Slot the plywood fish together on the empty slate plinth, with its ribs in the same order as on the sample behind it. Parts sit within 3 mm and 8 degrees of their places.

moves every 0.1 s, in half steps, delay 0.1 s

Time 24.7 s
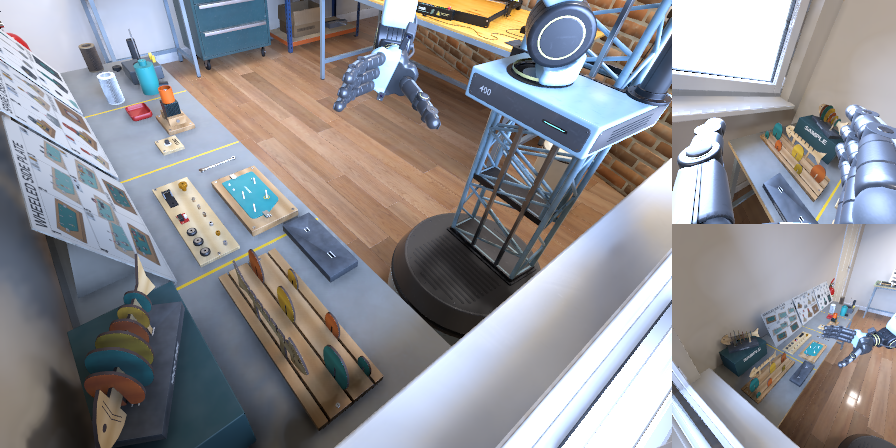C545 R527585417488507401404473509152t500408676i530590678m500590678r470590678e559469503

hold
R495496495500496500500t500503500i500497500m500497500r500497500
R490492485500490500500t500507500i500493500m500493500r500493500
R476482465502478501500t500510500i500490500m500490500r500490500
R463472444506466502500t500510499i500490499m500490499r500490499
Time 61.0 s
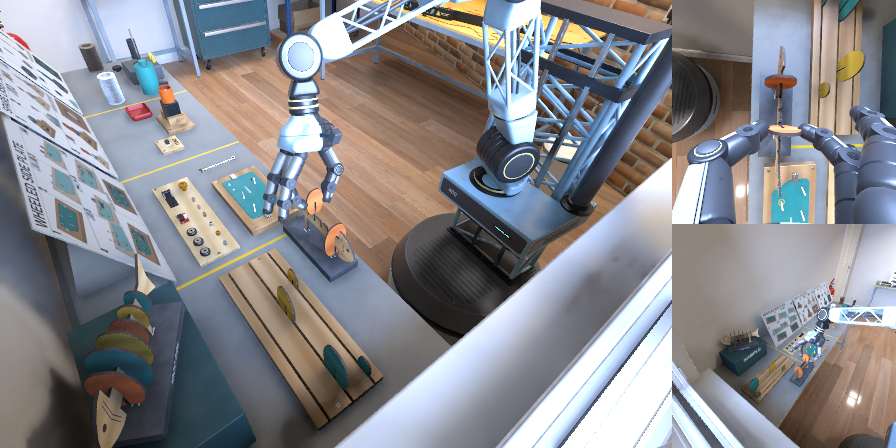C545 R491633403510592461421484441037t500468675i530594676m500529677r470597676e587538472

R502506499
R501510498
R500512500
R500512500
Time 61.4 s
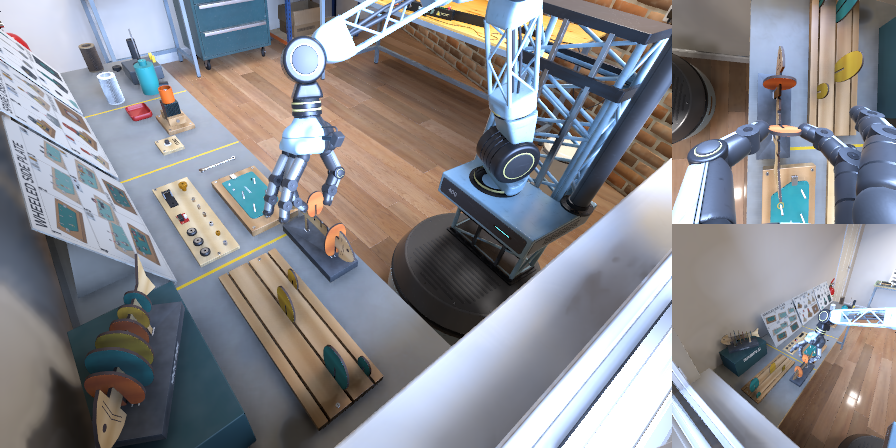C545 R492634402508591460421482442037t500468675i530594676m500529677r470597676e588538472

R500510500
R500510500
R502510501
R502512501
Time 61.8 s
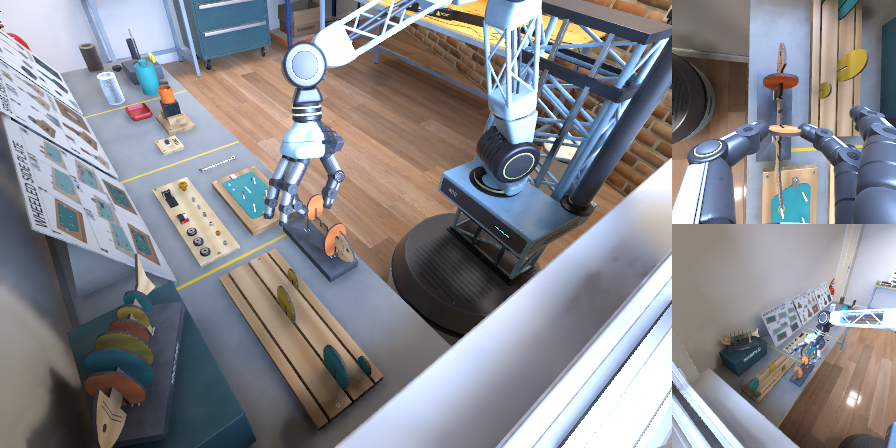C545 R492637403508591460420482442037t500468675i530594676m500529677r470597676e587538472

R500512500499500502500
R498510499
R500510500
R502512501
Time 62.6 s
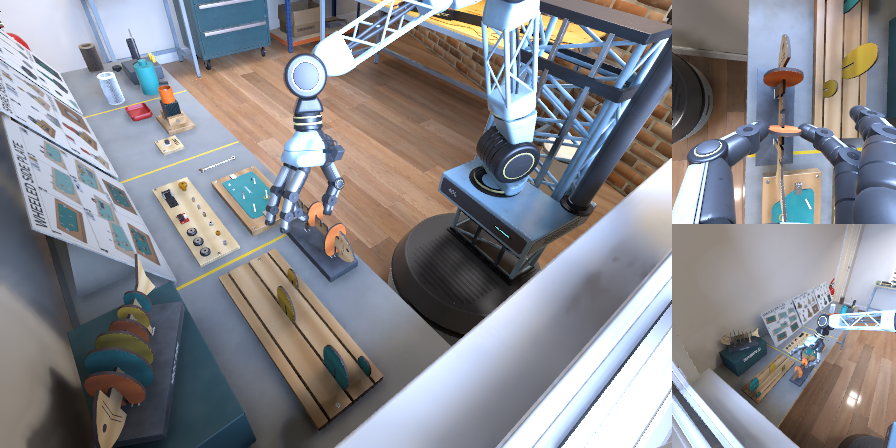C545 R492642402508591460421481442037t500468675i530594676m500529677r470597676e586538472

R500512500
R500512500
R500512500
R500498500
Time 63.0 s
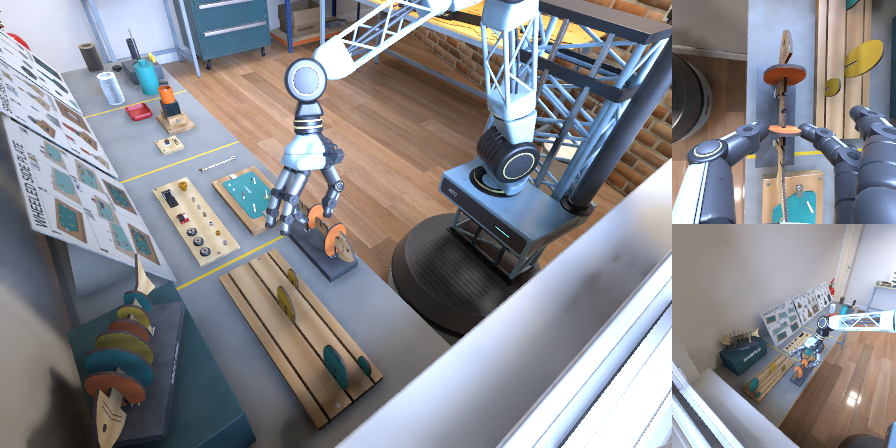C545 R492644403508591460421481442037t500468675i530594676m500529677r470597676e585539472

hold
hold
hold
hold
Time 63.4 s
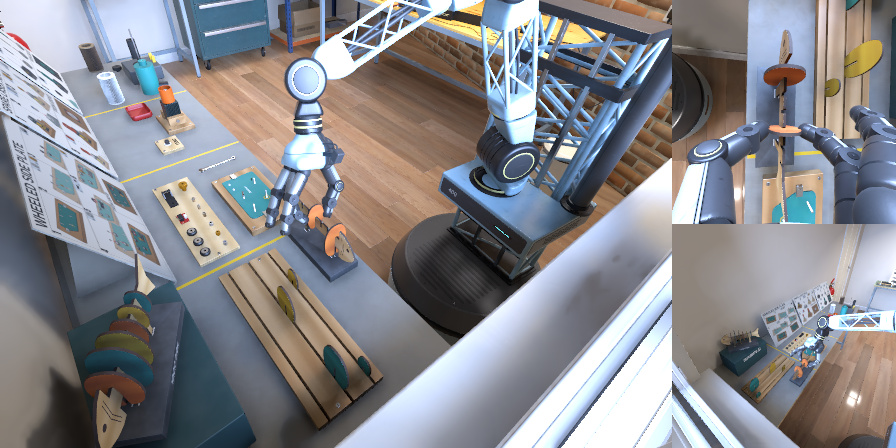C545 R492643403508591460421481442037t500468675i530594676m500529677r470597676e585539472

hold
R500496500
R500492500
R500490500
R500490500
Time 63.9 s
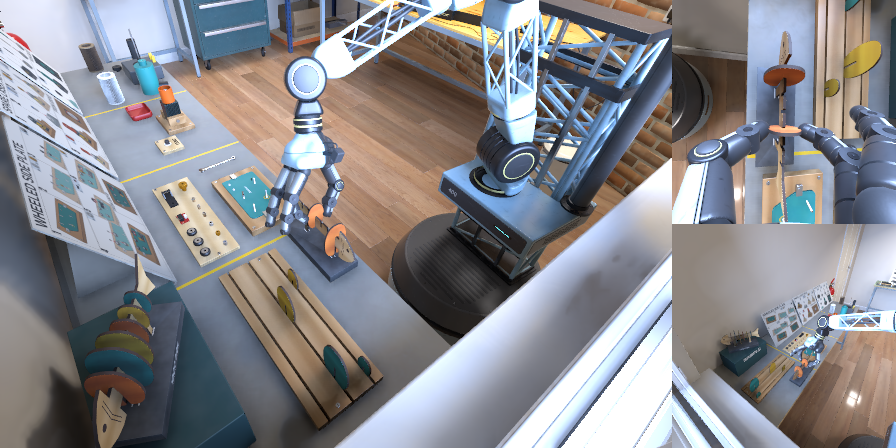C545 R492642403508591460421481442037t500468675i530594676m500529677r470597676e586538472

hold
hold
hold
R500500500501500498500
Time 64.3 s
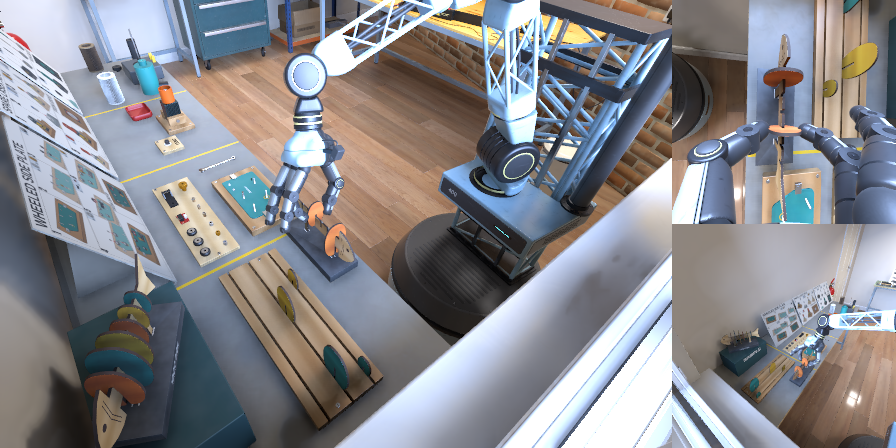C545 R492641403508591460421481442037t500468675i530594676m500529677r470597676e586538472

R500500500501500496500
R498502499501500496500
R500506500
R500510500
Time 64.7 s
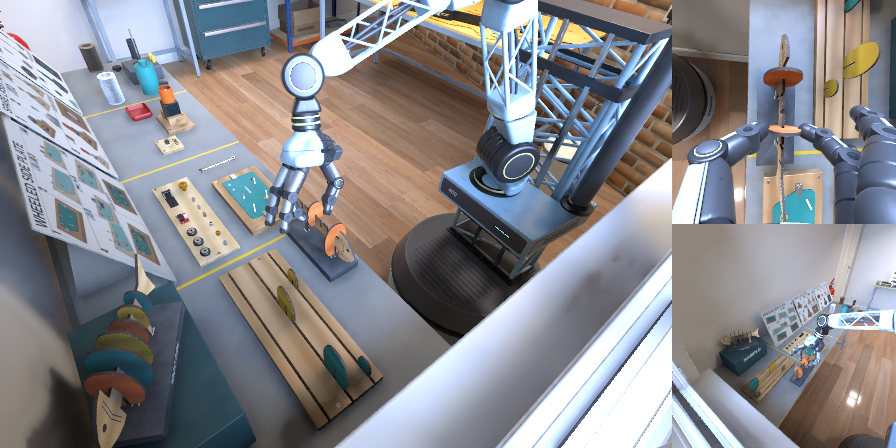C545 R491642403510591460420483442037t500468675i530594676m500529677r470597676e585539472

R500512500
R500512500
R500512500
R500510500
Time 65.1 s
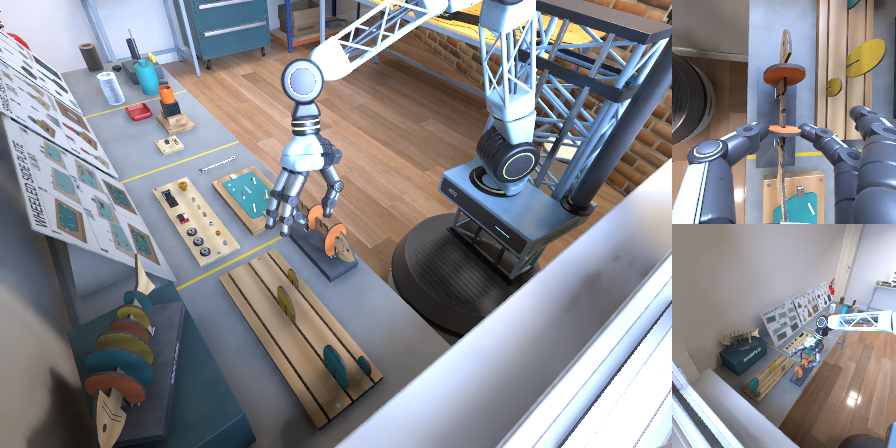C545 R491644403510591460420483442037t500468675i530594676m500529677r470597676e584539472

R500508500
R500506500
R500506500
R500506500
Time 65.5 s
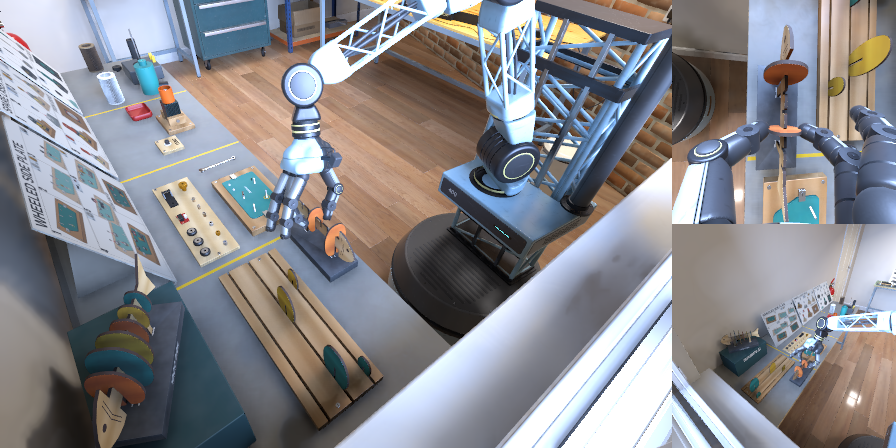C545 R491646403510591460420483442037t500468675i530594676m500529677r470597676e583539472

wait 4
R500502500
R500504500
hold
R500500500
hold
hold
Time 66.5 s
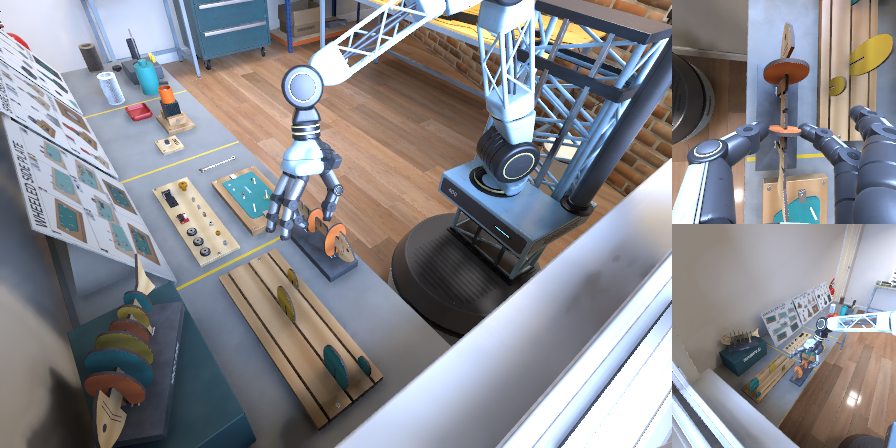C545 R491646403510591460420483442037t500468675i530594676m500529677r470597676e583540472

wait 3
R502500501t500512497m500483495
R502498501t500502500m500497500
R500498500t500499500m500501500
R500498500
R500496500t500499499
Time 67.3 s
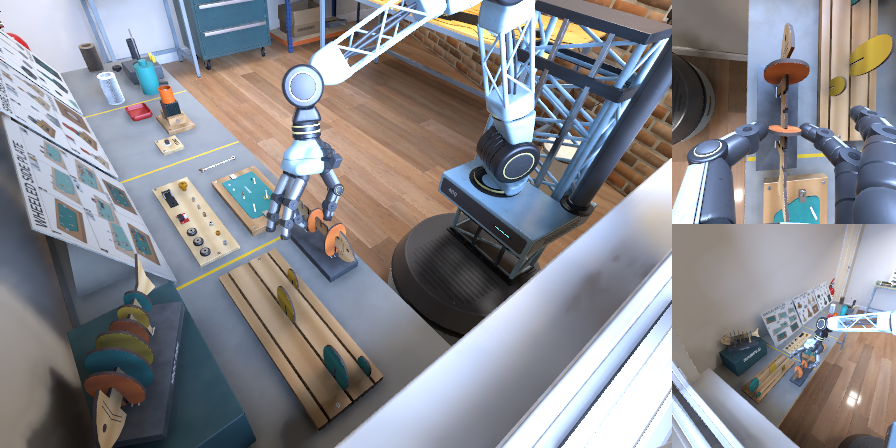C545 R492646403510591460420483442041t500467676i530594676m500531678r470597676e583539472

Rt500499500m500500499
Rt500496500i500504498m500504500r500503498
R500496500t500492500i500516492m500508500r500514492
R500486500i500520489r500517490
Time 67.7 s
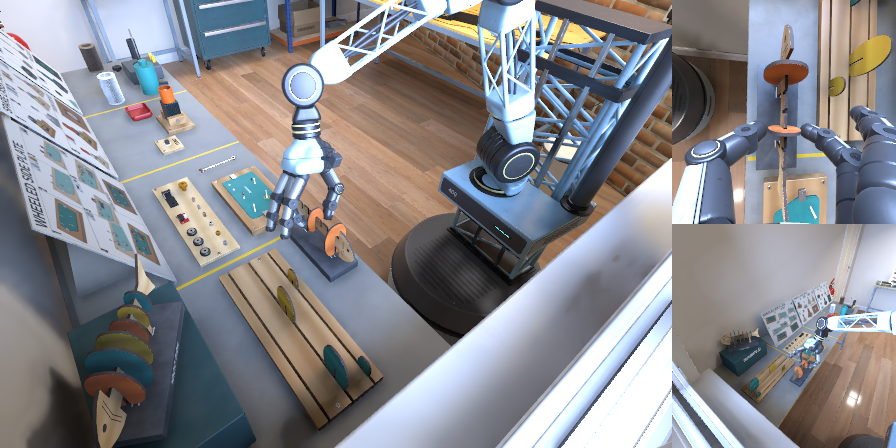C545 R492646403510591460420483442048t500463675i530599674m500535678r470601674e583539472

R500474500t500496500i500516490m500504500r500516490
R500452500i500515489r500514490
R501434496t500498500m500502500r500511491
R502428484500508500500t500494500m500506500
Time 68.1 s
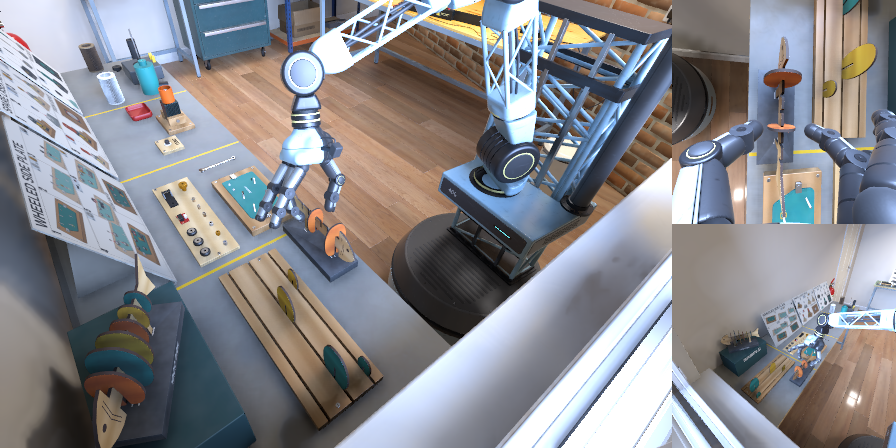C545 R492636402509591460420483442056t500459675i530620661m500539678r470620661e587538472

R505438466500518500500t500491500i500505497m500509500r500504496
R511458437500534500500t500489500m500511500
R517478413500546500500t500491500m500509500
R520492402499552502500r500501499
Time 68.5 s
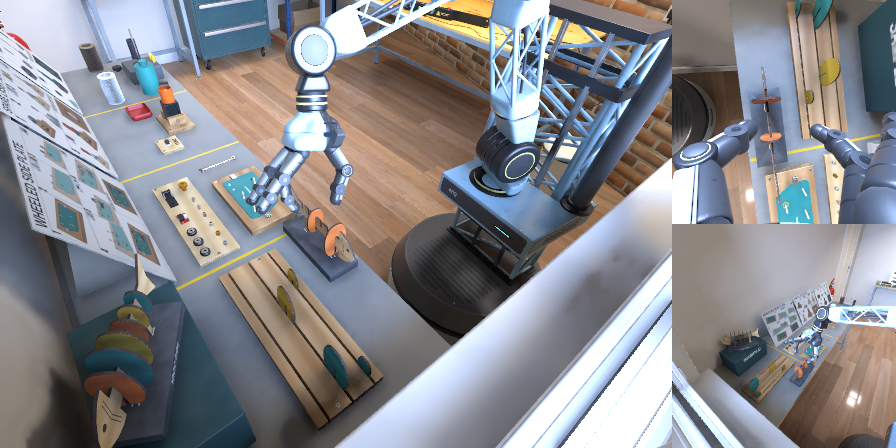C545 R494626390500591459409483462077t500449675i530624657m500549678r470624657e593536470

R520498402499552502500
R517500405499550502500
R516500409499548504500
R515500413499546504500
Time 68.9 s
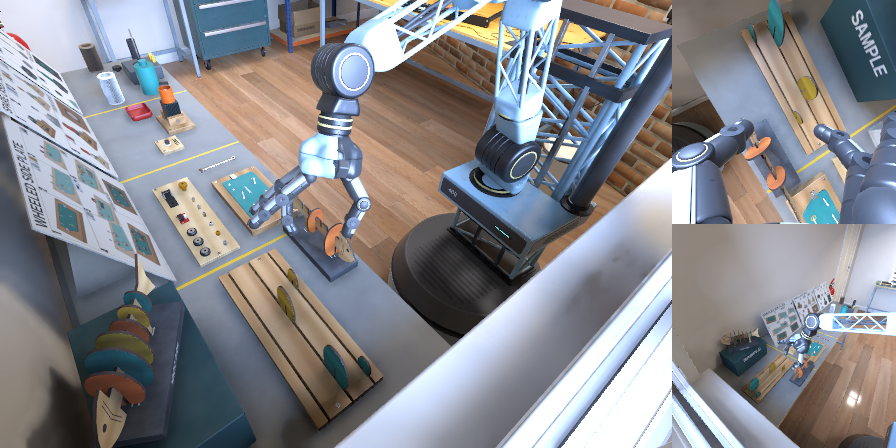C545 R497626370485591462401483499082t500447675i530624657m500552678r470624657e597536463

R517500413499544504500
R517502415499544502500
R517502415499544502500
R515500415501542502500
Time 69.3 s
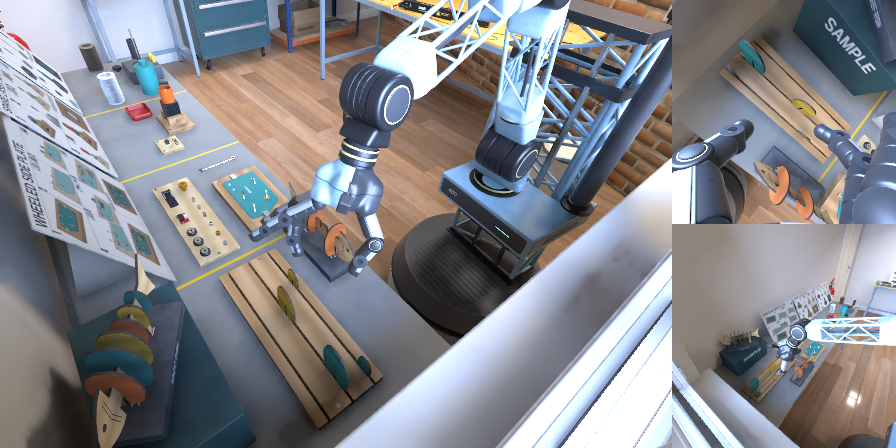C545 R500626352473591469407483531082t500447675i530624657m500552678r470624657e598538454

R515500415501542502500
R516502411501546504500
R517502405501550504500
R517504405501548502500e491540409
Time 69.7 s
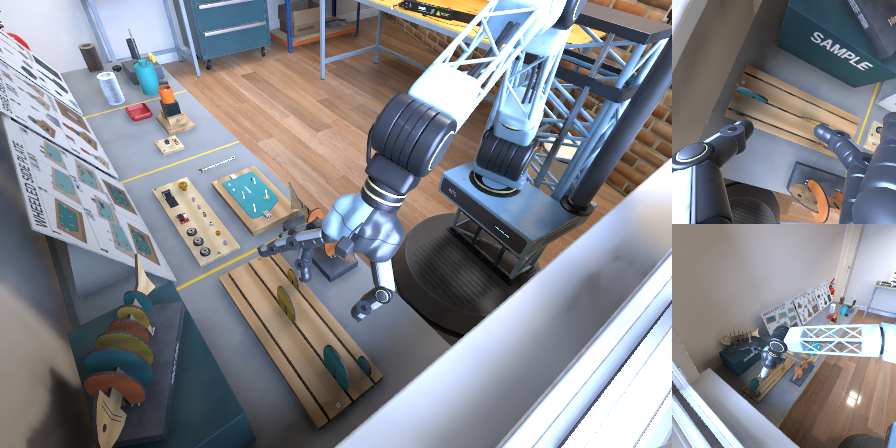C545 R504626333463591481423481561082t500447675i530624657m500552678r470624657e597543437

R515512415499544502500e478544420
R509522434499534502500e475540437
R506530464499518502500e486526461
R502530486499506502500e495512482
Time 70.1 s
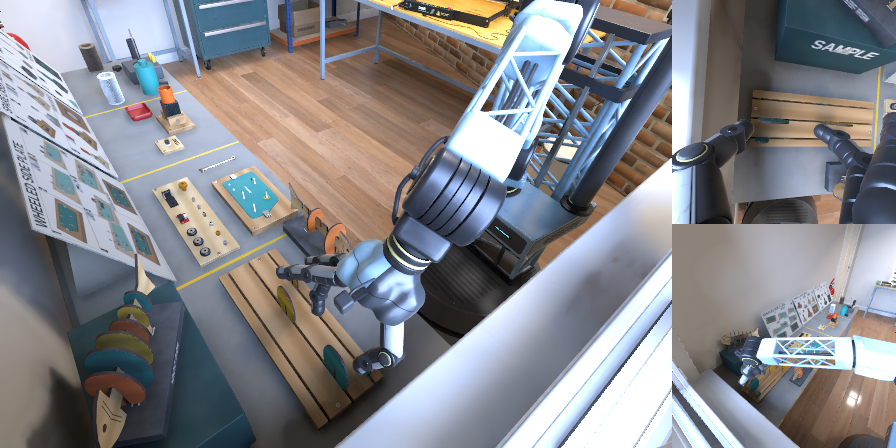C545 R506630319459591492440481578082t500447675i530624657m500552678r470624657e593551423

R501522498
R500514500500500500500
R499506502
hold
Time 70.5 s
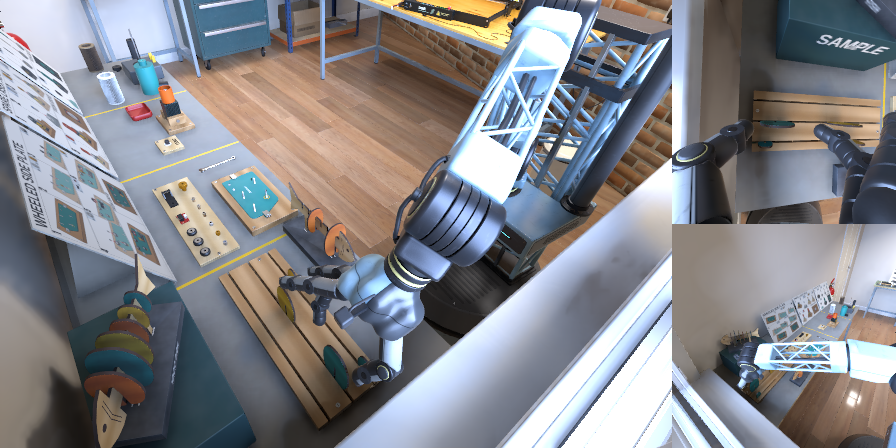C545 R506633319459591492441480578082t500447675i530624657m500552678r470624657e593552422

hold
hold
R500508500
R500520500
R498540499501500498500
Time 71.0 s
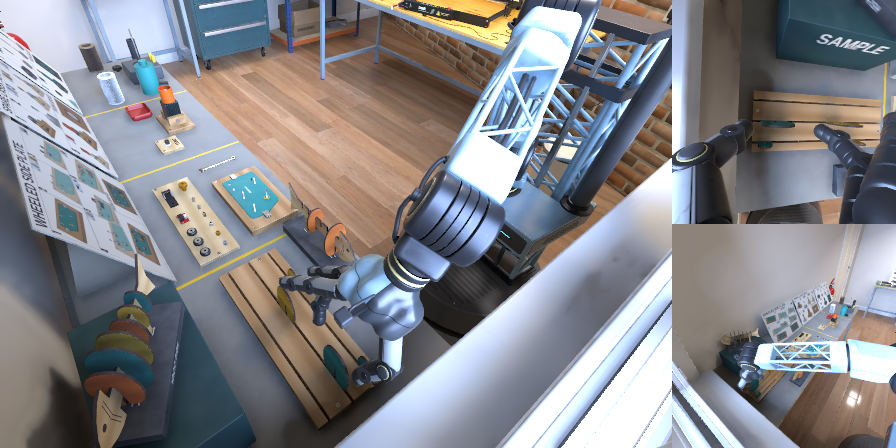C545 R506635319459591492441480578082t500447675i530624657m500552678r470624657e593552422

R498556501
R498564501
R501560502t500502500m500498500e485510494
R500546500t500506500m500494500e485508496
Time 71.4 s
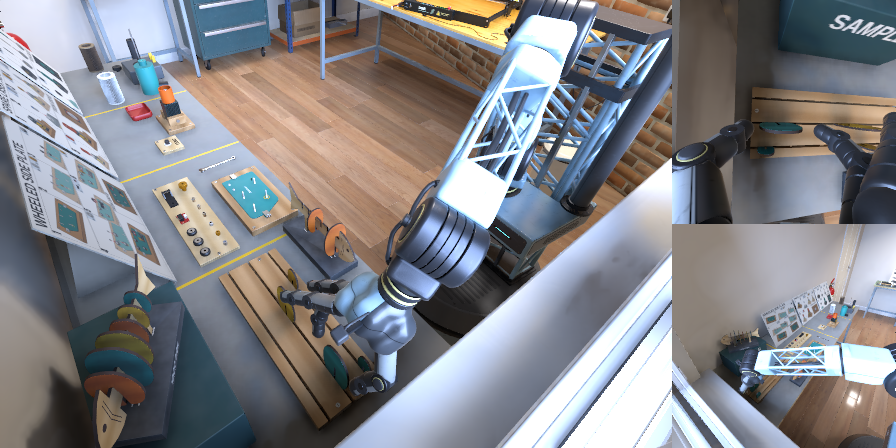C545 R506647319460591492441481578082t500447675i530624657m500552678r470624657e591554420

R499528502t500509500m500491500
R502510501500500500500t500511500m500489500
Rt500503500m500496500r500499501
Rt500509499i500495504m500487498r500496504
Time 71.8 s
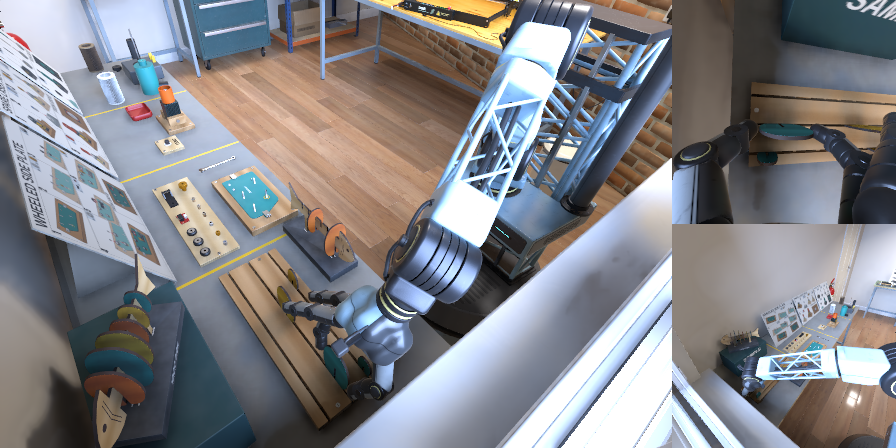C545 R506652319460591492441481578066t500454676i530624657m500544678r470624657e590555419

R500500500t500515498i500493506m500475495r500493506
Rt500520496i500492506m500470493r500492506
R500498500i500492506m500472493r500492506
R500490500t500522496i500492506m500470493r500492506
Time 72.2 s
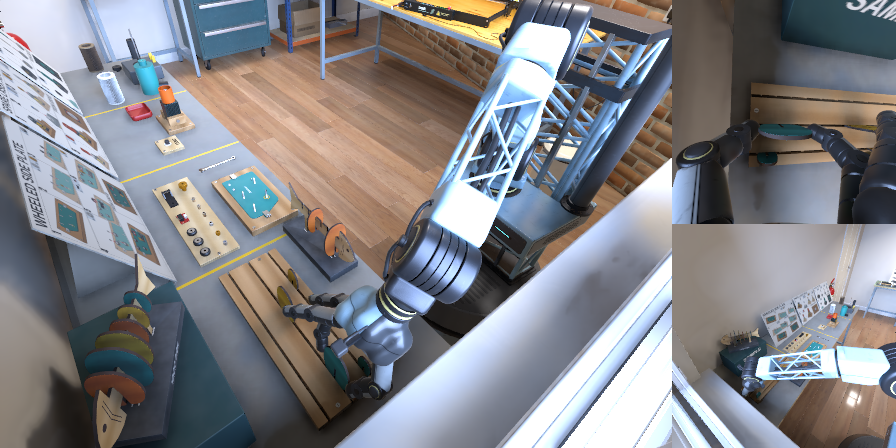C545 R506652319460591492441481578063t500455676i530617663m500541677r470617663e590555419

R499476502i500492505r500492505
R499450504500498500500i500492505r500492505
R499430510500494500500i500492505m500469492r500492505
R498416531500482500500t500520496i500492505r500492505
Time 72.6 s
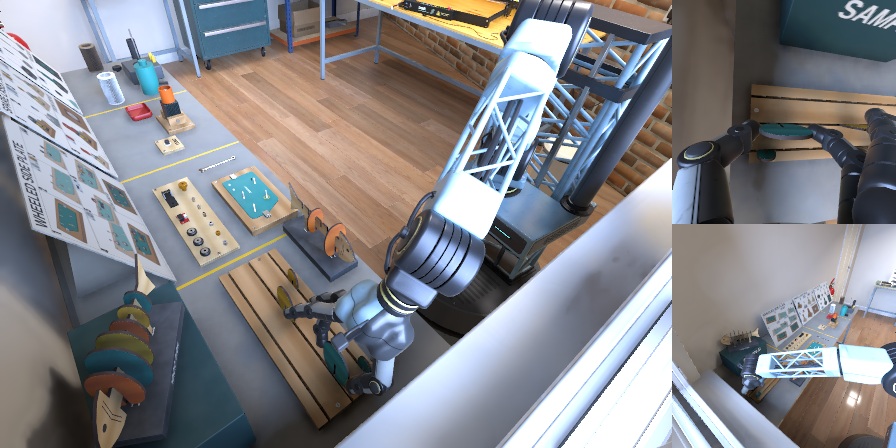C545 R505644319460591492440481578062t500456676i530607669m500542678r470608669e591553422

R494410554501470498500i500492505r500492505
R493410573499458498500i500492504r500492504
R493416581499452498500
R492430585499450498500
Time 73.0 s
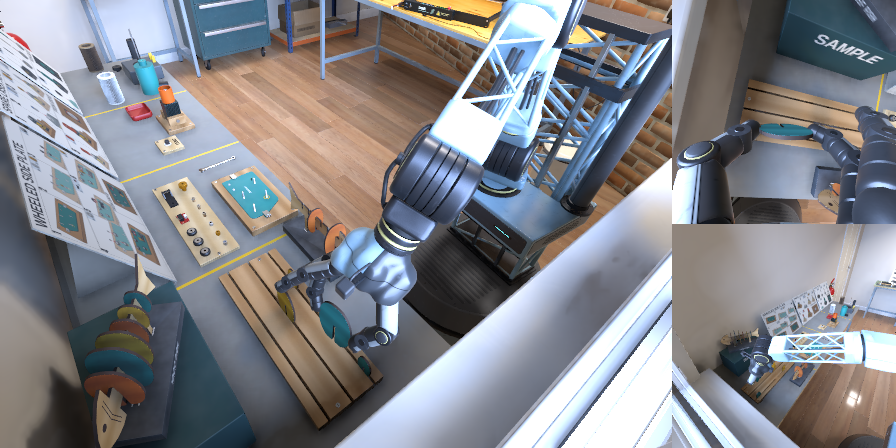C545 R504626332463591482423481560062t500456676i530598675m500542678r470598675e594543441

R490446582499452496500i500498501r500497501
R490464582501452496500
R491480580501452496500
R491494580499452496500
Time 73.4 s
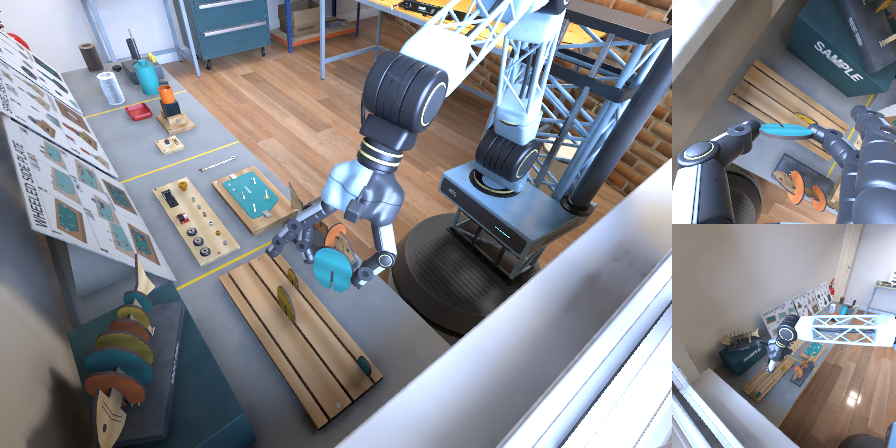C545 R503615349473591470406482529062t500456676i530595676m500542678r470595676e597537457

R491500580499452496500
R490498582499450496500
R490500584501450496500
R489502586501448496500
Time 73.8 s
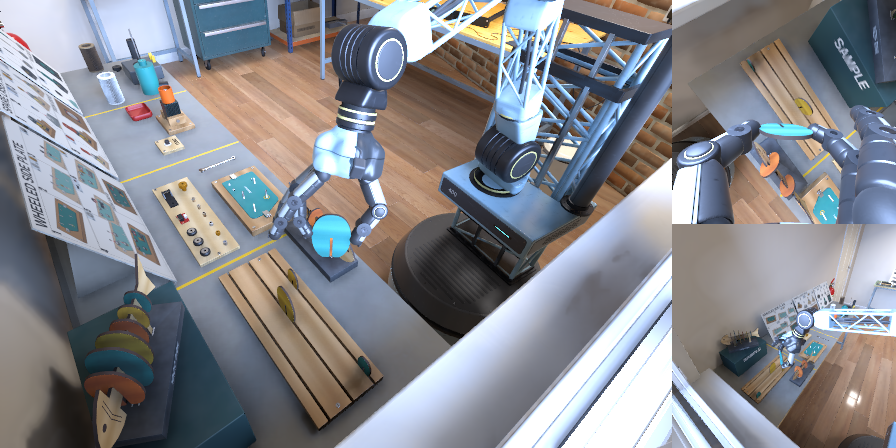C545 R501615366487592462402483493062t500456676i530595676m500542678r470594676e597535467

R491504589501446496500
R488508590501446496500
R490518582501450496500
R492530568501458496500
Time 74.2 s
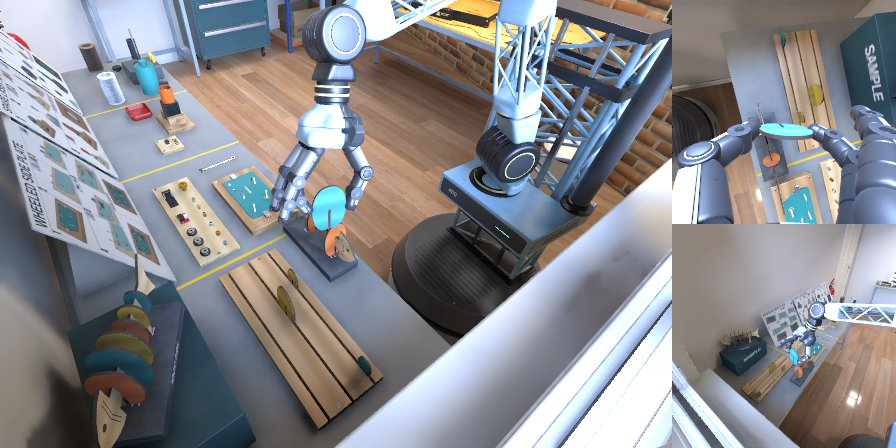C545 R500616385503592460412484455062t500456676i530595676m500542678r470594676e594536472

R494542544503474497500
R496546522502488499500
R500536506
R499522502
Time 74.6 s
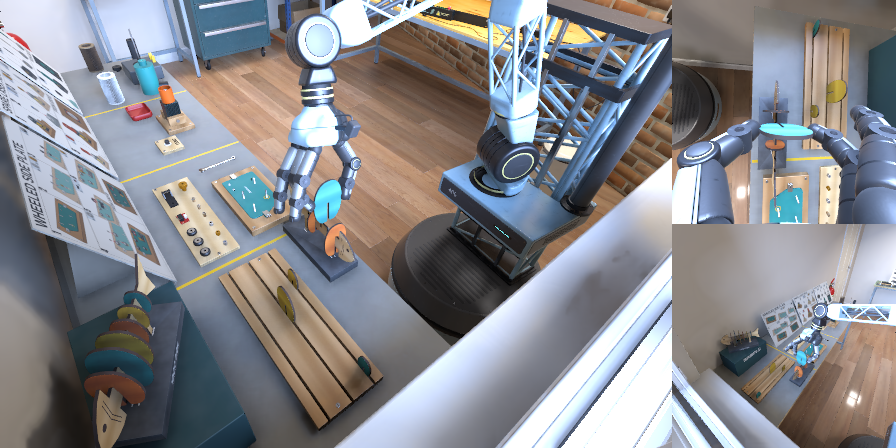C545 R499624393511592462421485441062t500456676i530595676m500542678r470594676e590537473

R500510500
R500504500
hold
hold
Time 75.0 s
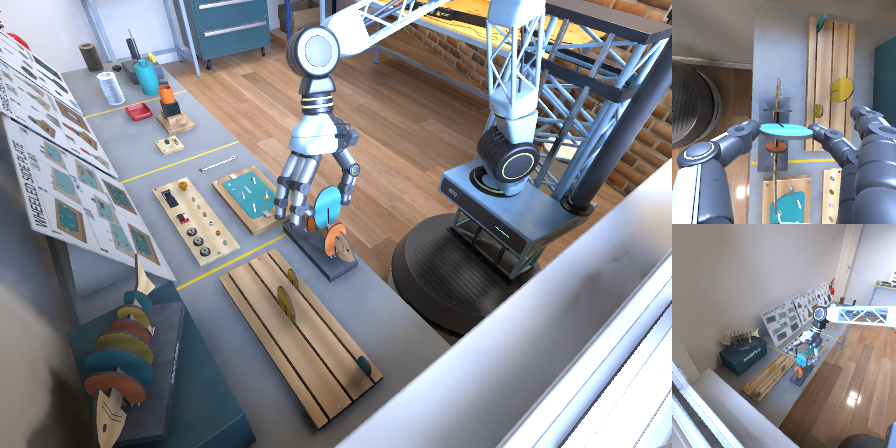C545 R499626393511592463421485441062t500456676i530595676m500542678r470594676e590537473

hold
R502500501
R504504501498498501500
R504506501
R502508501
R500512500
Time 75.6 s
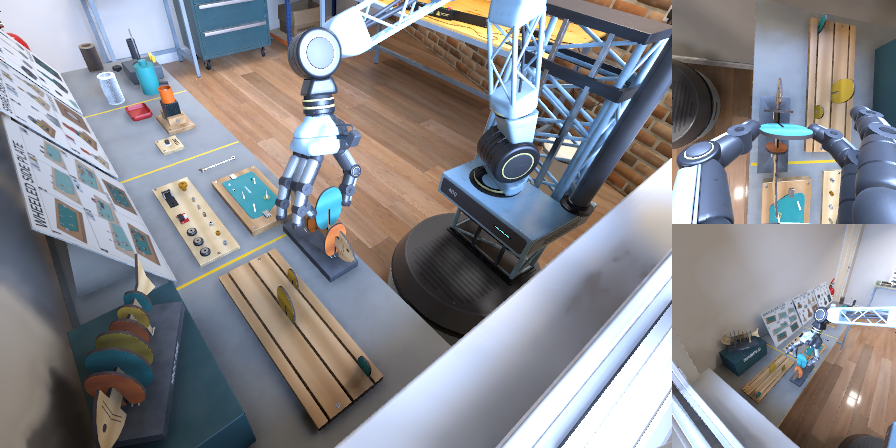C545 R499627393511592462421484440062t500456676i530595676m500542678r470594676e590537473

R500512500
R500512500
R502510501
R500510500
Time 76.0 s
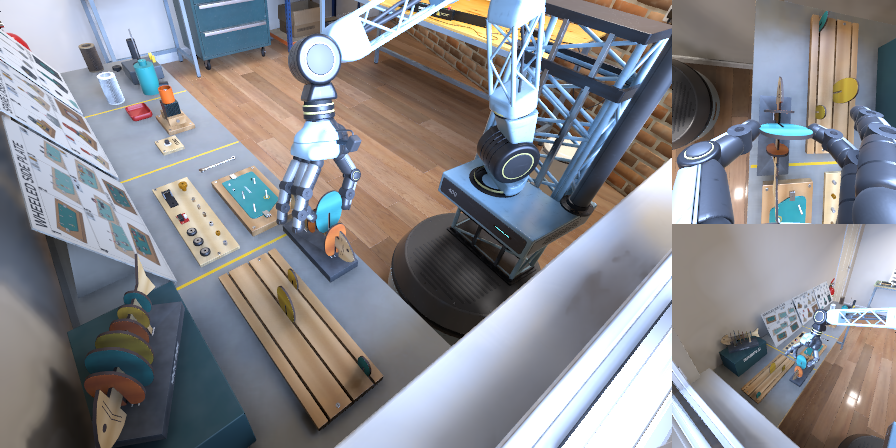C545 R499630393511592462421484440062t500456676i530595676m500542678r470594676e590537473

R500510500
R500512500
R500512500
R500512500
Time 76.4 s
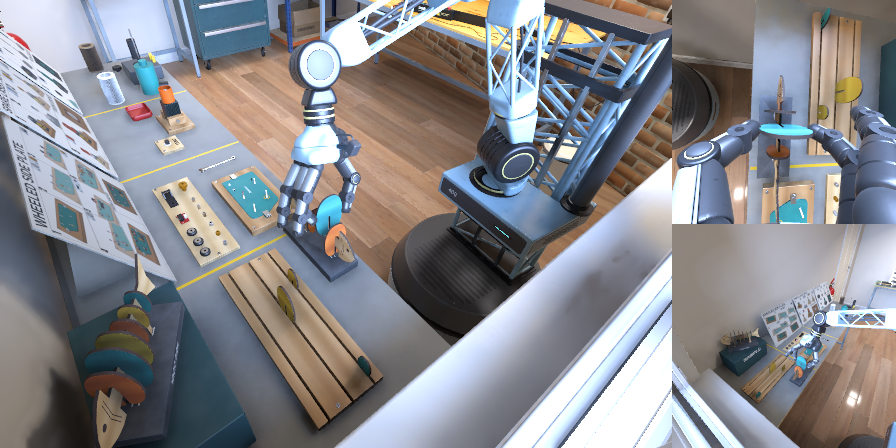C545 R499632393511592462421484440062t500456676i530595676m500542678r470594676e589537473

R500512500
R502510501
R500510500
R500510500
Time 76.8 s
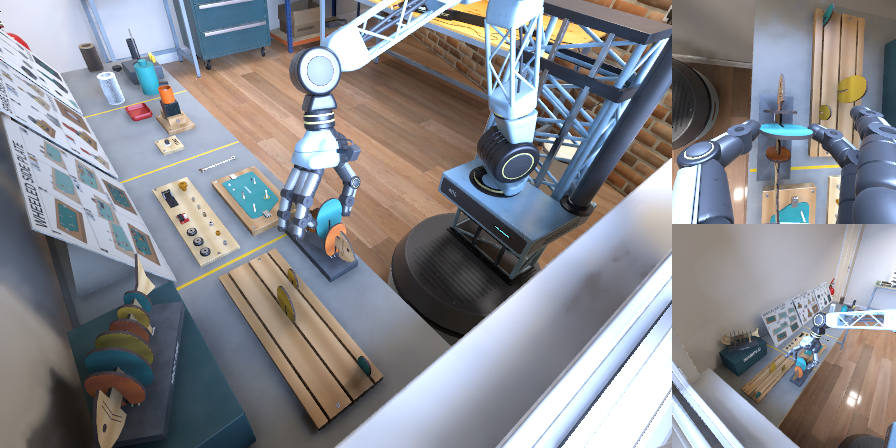C545 R499635393511592462421484440062t500456676i530595676m500542678r470594676e588537473

R500512500
R500512500
R500512500
R499510502
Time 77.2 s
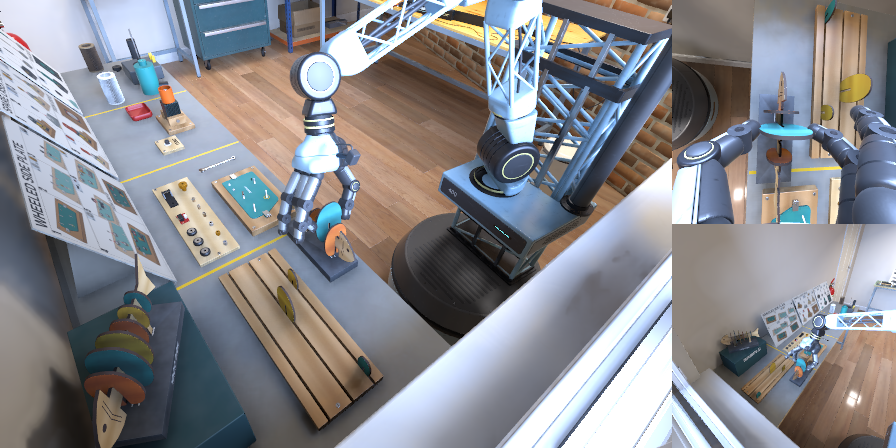C545 R499638393511592462421484440062t500456676i530595676m500542678r470594676e587538473

R501510502
R500512500
R500512500
R500512500
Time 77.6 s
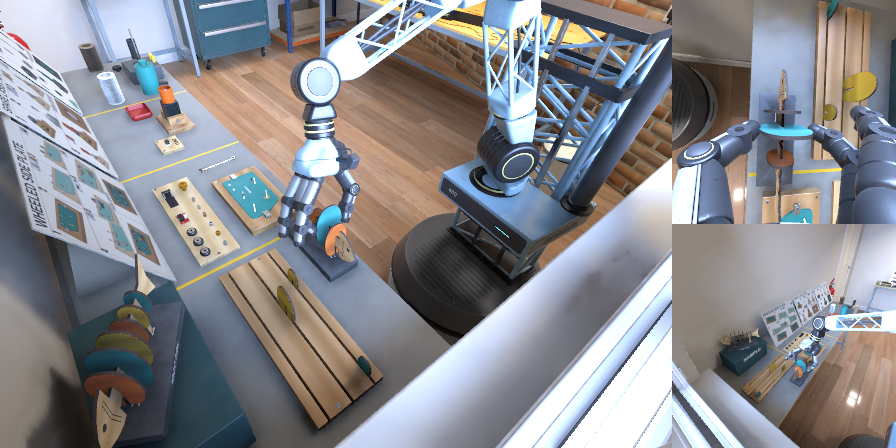C545 R499640393511592462421484440062t500456676i530595676m500542678r470594676e587538473

R500510500
R500510500
R500510500
R502510501
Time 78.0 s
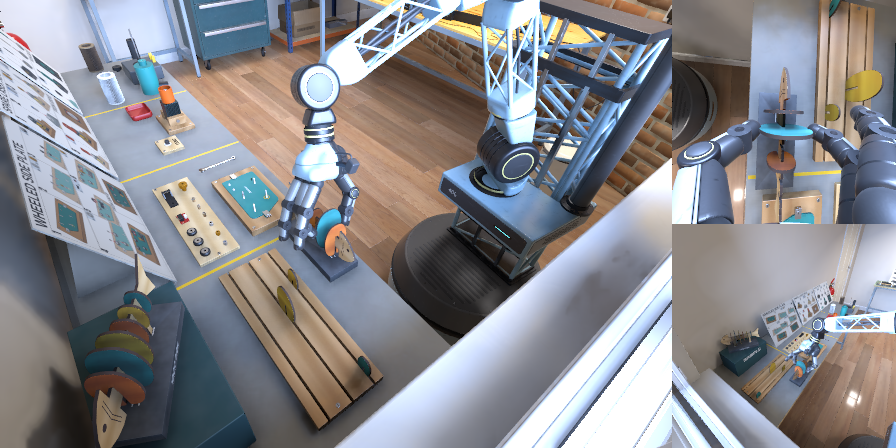C545 R499642393511592462421484440062t500456676i530595676m500542678r470594676e586538472

R502512501
R500512500
R500512500
R500510500
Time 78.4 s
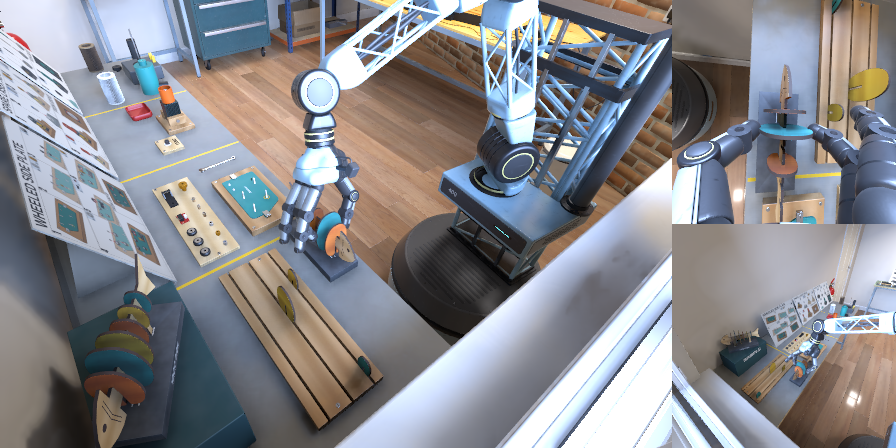C545 R499645393511592462421484440062t500456676i530595676m500542678r470594676e585539472

R500508500
R500508500
R500506500
R500500500
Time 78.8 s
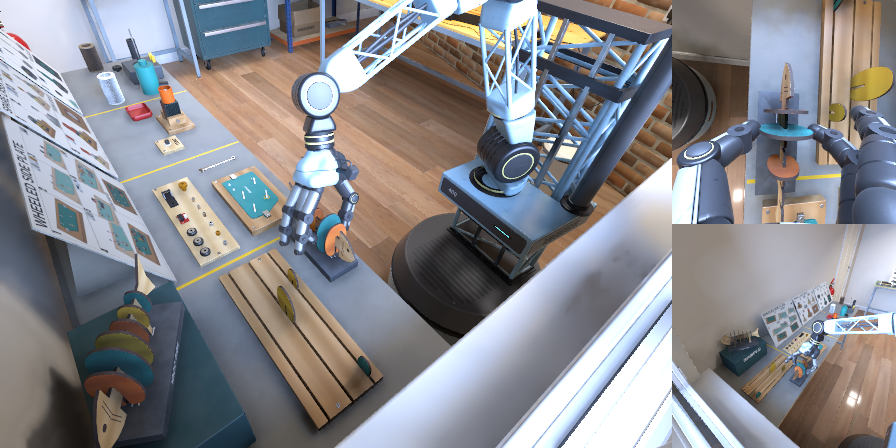C545 R499646393511592461421484440062t500456676i530595676m500542678r470594676e585539472

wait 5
Rt500516497m500475494
R501498498t500506499m500490499
Rt500499500m500500501
R502496501m500501500
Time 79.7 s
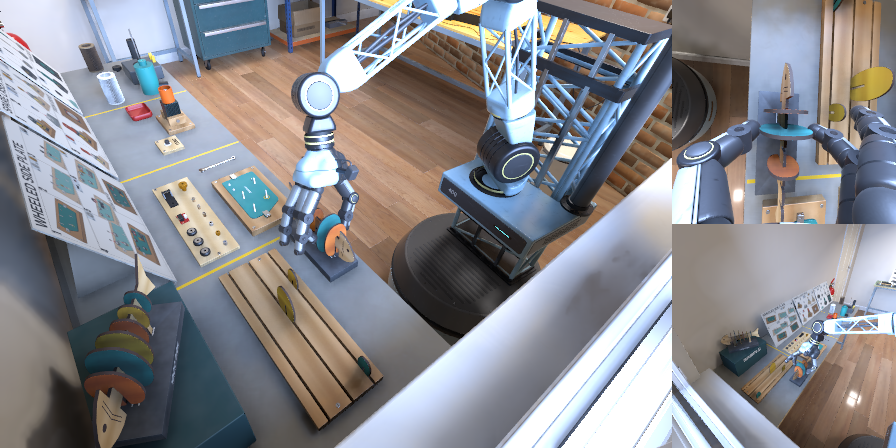C545 R499645393511592462421484440064t500455676i530595676m500543678r470594676e585539472

Rt500499500
R500496500m500500499
Rt500498500m500502500
R500496500t500493500i500508496m500506500r500509496
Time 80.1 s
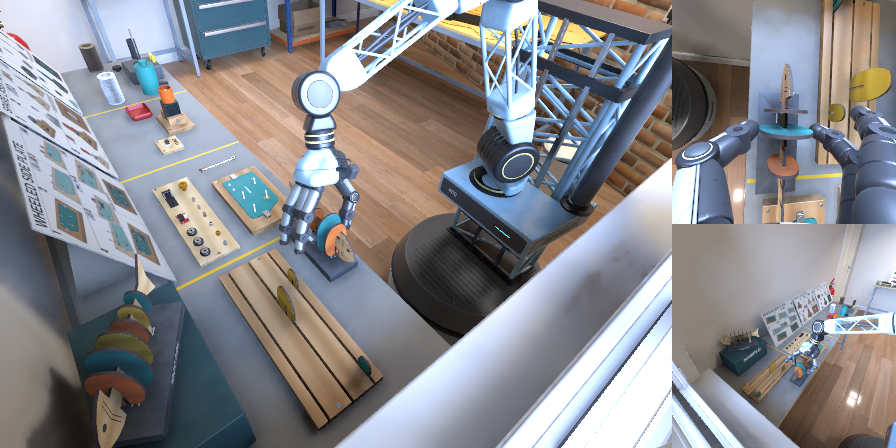C545 R499645393511592462421484440068t500454676i530595676m500545678r470594676e585539472

R500488500t500492500i500517491m500507500r500519490
R500474500t500494500i500517490m500504500r500520489
R500452500t500498500i500516489m500501500r500516489
R500432500t500491500i500516488m500498500r500514489
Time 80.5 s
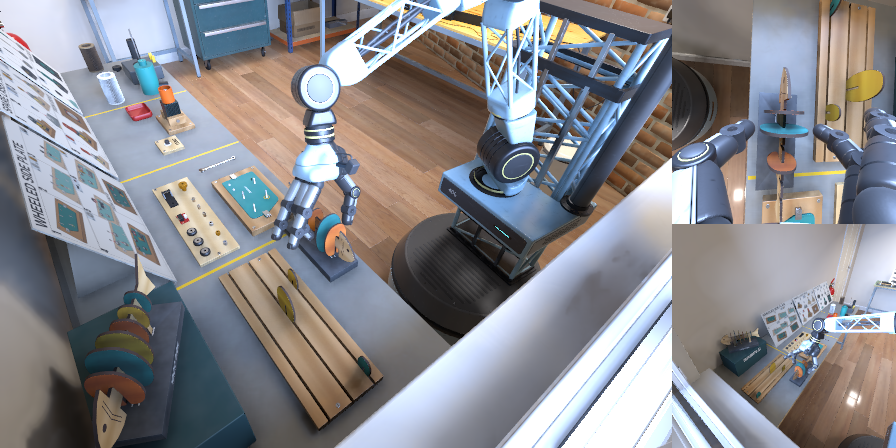C545 R499639393511592462421484440080t500447676i530613667m500551678r470615665e587538473

R496428493500508500500t500496500m500497500
R492438483500518500500t500501500
R488458468500534500500t500505500r500502498
R483476454499548502500
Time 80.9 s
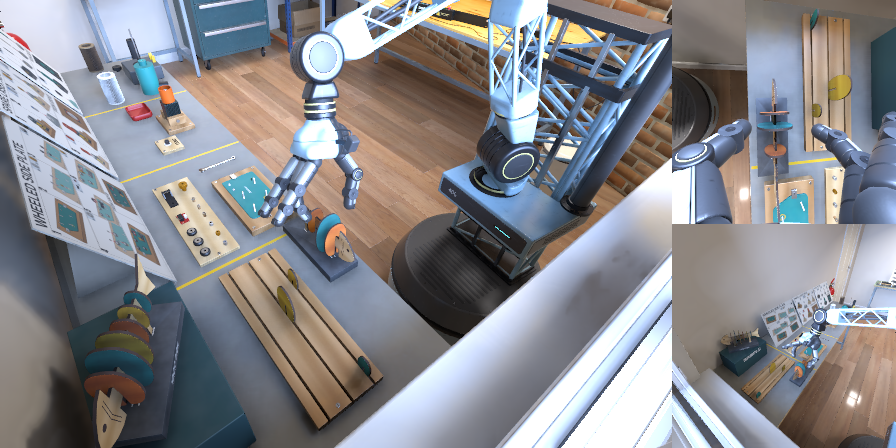C545 R498626389505592461414484452079t500445676i530624657m500548678r470624658e592536472

R479494447499556502500t500501500m500499500
R479500447499558502500t500504500i500499501m500492499r500498501
R479500447499558502500t500501500i500500499m500499500r500501500
R481500447499556504500t500502500m500502500
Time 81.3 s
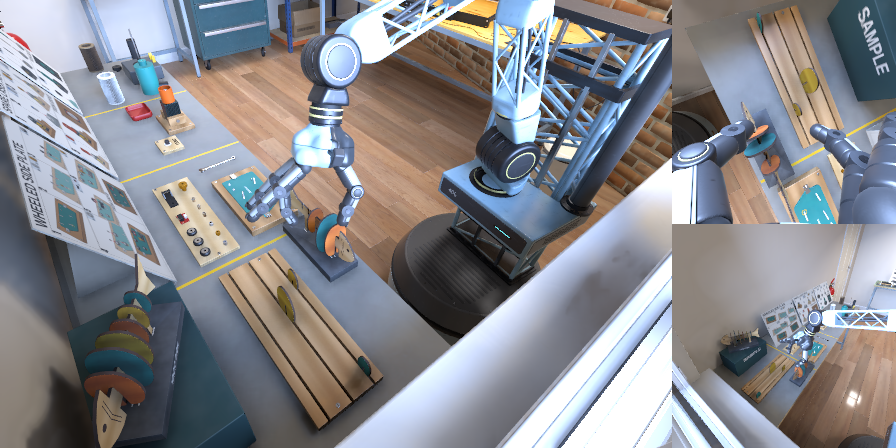C545 R493625378488592462402484492072t500449676i530624658m500544678r470623658e594536467

R481502447499554504500t500502500i500501499
R481502449501552504500m500502500
R479500449501552504500t500501500
R481500449501552504500
